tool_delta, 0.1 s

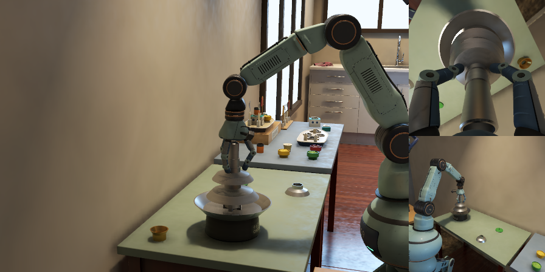R 92 430 1534, -1 100 -1, -100 -1 2, 55, tips 0 -35 146, 31 18 147, -31 18 147. Base. Camera 650, 0 21 98, 100 0 0

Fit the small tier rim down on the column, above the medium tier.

R500500498500500500501t500500500i500500500m500501500 B500500500
